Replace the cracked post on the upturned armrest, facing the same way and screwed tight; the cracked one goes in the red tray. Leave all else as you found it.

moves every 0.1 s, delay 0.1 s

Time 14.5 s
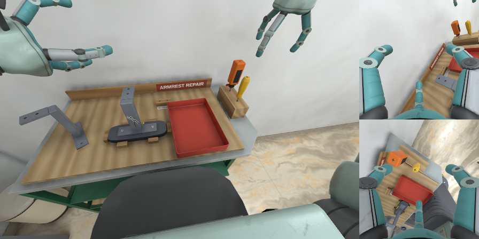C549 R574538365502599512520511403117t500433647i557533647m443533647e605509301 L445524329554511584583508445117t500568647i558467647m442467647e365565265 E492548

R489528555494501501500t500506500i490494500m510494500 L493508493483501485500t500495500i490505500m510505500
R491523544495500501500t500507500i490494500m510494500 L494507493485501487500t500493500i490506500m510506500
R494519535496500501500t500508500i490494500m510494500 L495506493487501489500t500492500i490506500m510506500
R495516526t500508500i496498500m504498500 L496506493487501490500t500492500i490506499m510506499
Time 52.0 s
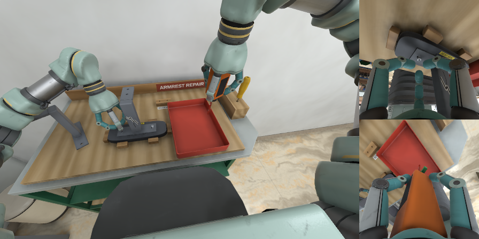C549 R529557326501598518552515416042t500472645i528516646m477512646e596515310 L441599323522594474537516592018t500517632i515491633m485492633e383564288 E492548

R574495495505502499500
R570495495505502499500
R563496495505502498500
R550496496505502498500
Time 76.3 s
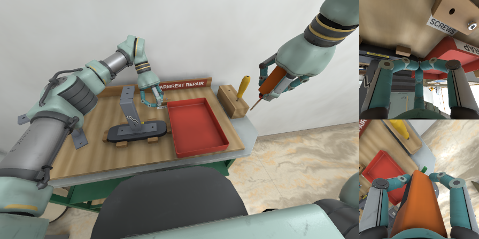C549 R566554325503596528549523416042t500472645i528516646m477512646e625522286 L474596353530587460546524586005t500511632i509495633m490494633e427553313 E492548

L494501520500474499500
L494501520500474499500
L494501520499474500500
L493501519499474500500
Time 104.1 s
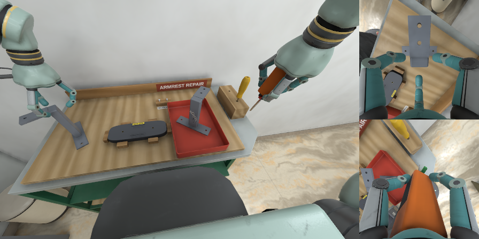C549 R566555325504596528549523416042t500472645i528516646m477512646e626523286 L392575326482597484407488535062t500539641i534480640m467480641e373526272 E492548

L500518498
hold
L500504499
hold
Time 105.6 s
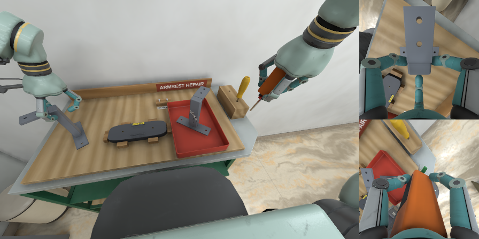C549 R566555325504596528549523416042t500472645i528516646m477512646e626523286 L392581326482597484407488535046t500533634i526484633m474485633e371531272 E492548

Lt500500501i500501500
Lt500502502i501500500m504502500
Lm504502500
Lm504502500
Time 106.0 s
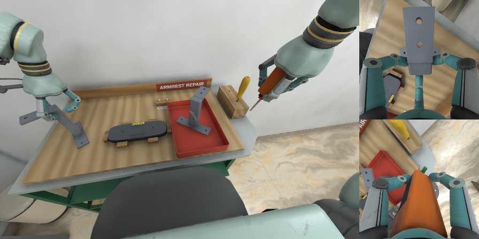C549 R566555325504596528549523416042t500472645i528516646m477512646e626523286 L392581326482597484407488535042t500534634i525485633m478488633e371531272 E492548

Lm504503500
Lm504503500
Lm504503500
Lm505502500
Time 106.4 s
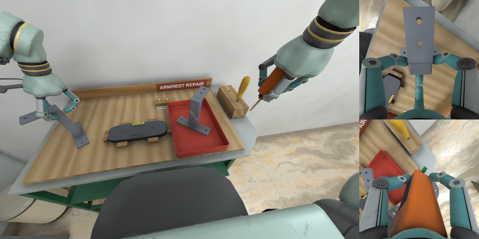C549 R566555325504596528549523416042t500472645i528516646m477512646e626523286 L392581326482597484407488535040t500535635i526485633m483490633e371531272 E492548

Lm505502500
Lm505502500
Lm504503500
Lm504503500
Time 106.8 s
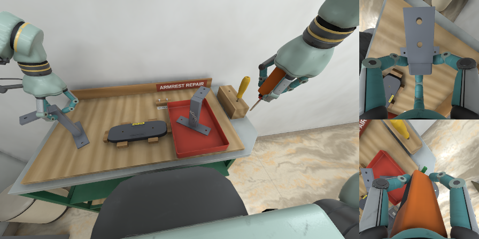C549 R566555325504596528549523416042t500472645i528516646m477512646e626523286 L392581326482597484407488535036t500535635i526485633m488493633e371531272 E492548

Lm505503500
Lm505503500
Lm505503500
Lt500496497i497502499m502501498
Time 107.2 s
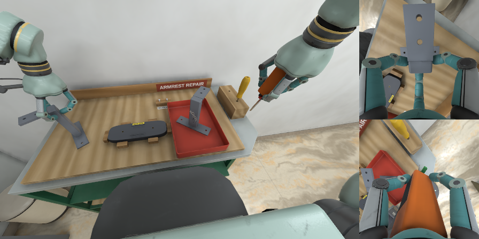C549 R566555325504596528549523416042t500472645i528516646m477512646e626523286 L392581326482597484407488535032t500535635i526485633m493496633e371531272 E492548

Lt500492495i493504497m505503495
Lt500493496m503502496
Li494504497m504503496
Lt500494497i493505496m505504495
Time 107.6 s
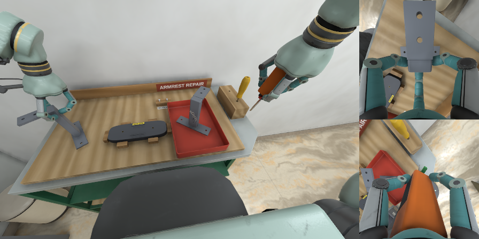C549 R566555325504596528549523416042t500472645i528516646m477512646e626523286 L392581326482597484407488535028t500532633i524485632m495497632e371531272 E492548

Li492505496m506504495
hold
Li492506496
hold
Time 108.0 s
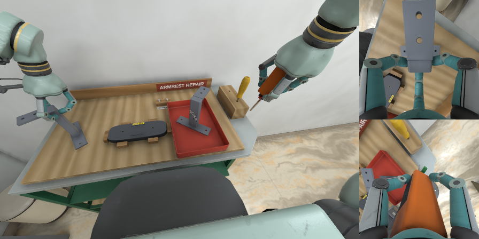C549 R566555325504596528549523416042t500472645i528516646m477512646e626523286 L392581326482597484407488535028t500532633i524485632m495497632e371531272 E492548

Lt500493497i491506495m507504494
L500498499
L500493499
L500488499i491507495
L500480498500502500500t500492497i490507495m508504494
L501475498500505500500
L505474498500511500500i489507494m508505493
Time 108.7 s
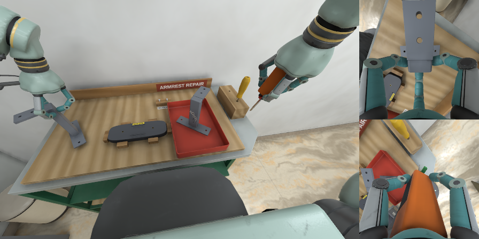C549 R566555325504596528549523416042t500472645i528516646m477512646e626523286 L392578326482597485407488536027t500532633i524485632m495497632e372529272 E492548

L511477498500517500500t500491496
L517482497500522500500
L521486497500525501500
L525489496500525500500
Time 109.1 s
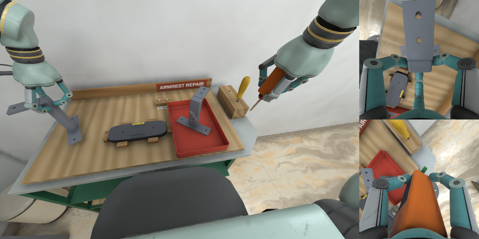C549 R566555325504596528549523416042t500472645i528516646m477512646e626523286 L395572326480597488415489551027t500532633i523485632m495497632e373524271 E492548

L527490497500526500500
L528492496500525500500
L529493496500526500500
L529494496500526500500
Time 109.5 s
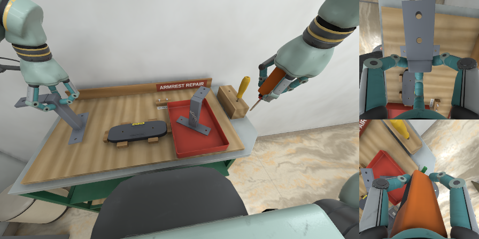C549 R566555325504596528549523416042t500472645i528516646m477512646e626523286 L403569325477597494432488573027t500532633i523485632m495497632e375521272 E492548

L530495496500526500500
L531495496500526499500i489508493m509504493
L531496496500525499500
L531496496500525499500
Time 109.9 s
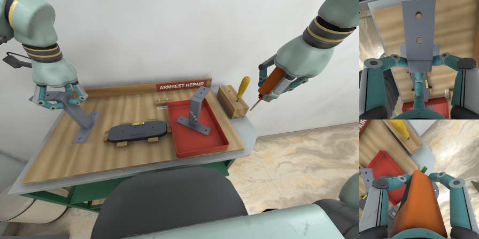C549 R566555325504596528549523416042t500472645i528516646m477512646e626523286 L412568325476597501455488588027t500532633i524485632m495497632e377519274 E492548

L531497496500525500500
L530497497501526500500
L531497496500526500500
L531497497500526500500
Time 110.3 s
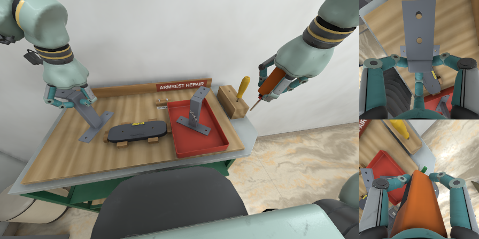C549 R566555325504596528549523416042t500472645i528516646m477512646e626523286 L422567324477597507481488597027t500532633i524485632m495497632e380518277 E492548

L531498496500526500500
L530498496500526499500
L530499496500526499500
L530499496500525499500
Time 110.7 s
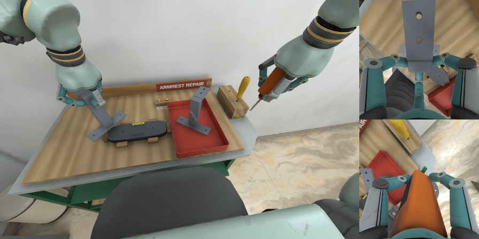C549 R566555325503596528549523416042t500472645i528516646m477512646e625523286 L432567324480597513508488599027t500532633i524485632m495497632e383517280 E492548

L530499496500525500500
L529499496501525500500
L529499496501526500500
L528500496500526500500
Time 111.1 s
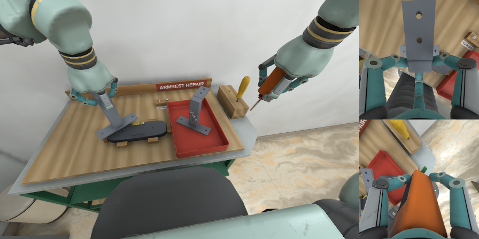C549 R566555325503596528549523416042t500472645i528516646m477512646e625523286 L441567323484597518535488593027t500532633i524485632m495497632e387516283 E492548

L528501497500526500500e511505513
L527502497500526500500
L525504497500525499500
L521505497500524499500t500492497i489509492
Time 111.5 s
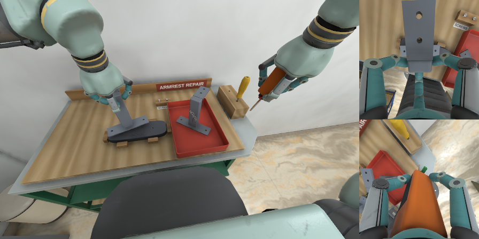C549 R566555325503596528549523416042t500472645i528516646m477512646e625523286 L450568323490597522559488580027t500532633i524485632m495497632e390517286 E492548

L517506497500522499500
L511506498500517500500
L506505498500512500500
L502503499500507500500
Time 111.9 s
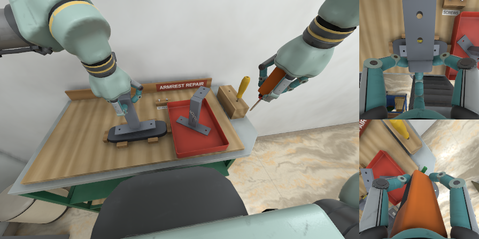C549 R566555325503596528549523416042t500472645i528516646m477512646e625523286 L456570322495597523576488565027t500532634i524485632m495497631e392519289 E492548

hold
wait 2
Lm508503494
hold
hold
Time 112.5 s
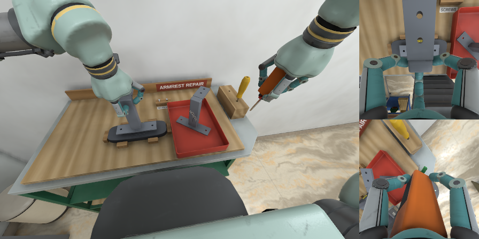C549 R566555325503596528549523416042t500472645i528516646m477512646e625523286 L456571323496597523578488561027t500532634i524485632m495497632e391519289 E492548

hold
hold
hold
L498498498
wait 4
L498500502497501499500
L497502505493502498500
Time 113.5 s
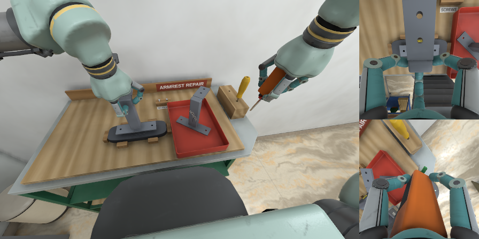C549 R566555325503596528549523416042t500472645i528516646m477512646e625523286 L456571322496597523578488561027t500532634i524485632m495497632e391519289 E492548

L497504506493502498500
L497506505
L498506503498501500500
L499506501
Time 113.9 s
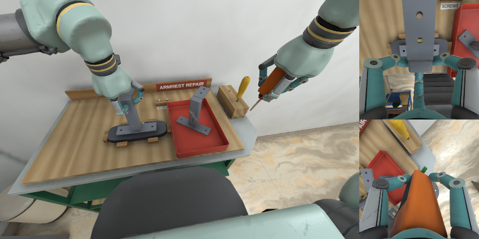C549 R566555325503596528549523416042t500472645i528516646m477512646e625523286 L456572324498599517579491560027t500532634i524485632m495497632e391521289 E492548

L499503501
L499502502
L498500504
L498500505
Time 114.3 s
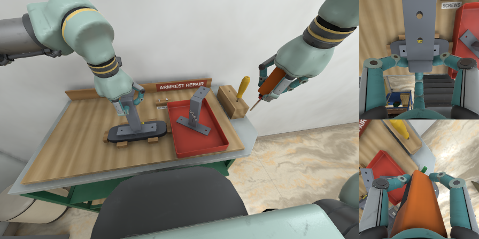C549 R566555325503596528549523416042t500472645i528516646m477512646e625523286 L455574325498599516580492560027t500532634i524485632m495497632e391522290 E492548

Rt499529485i461479476 L499499501502500500500
L500500497504500500500i489509491m508502495
L500500493505500500500
L500500491506500500500
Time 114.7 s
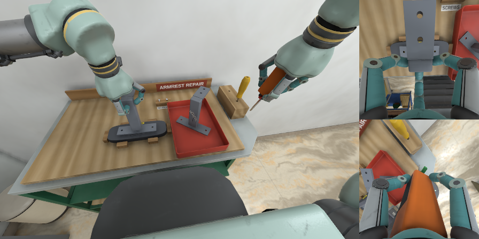C549 R566555325503596528549523416042t500472645i528516646m477512646e625523286 L455574326498598518580491560027t500532634i524486632m496497631e391522290 E492548

L500500492
hold
hold
hold
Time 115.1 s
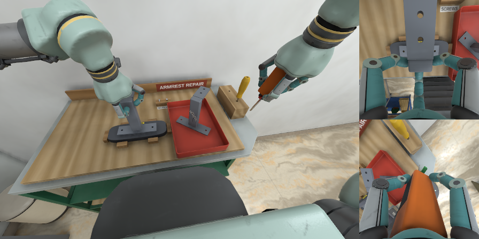C549 R566555325503596528549523416042t500472645i528516646m477512646e625523286 L456574324498597523579488559027t500532634i524486631m496497631e390522289 E492548

hold
Lt500496498i494505496m504501498
Lt500499500i499500500m501500500
Lt500501501i501499500m499499500
L499500499t500503504i502499501m497499500
Lt500504505i503498503m496498500
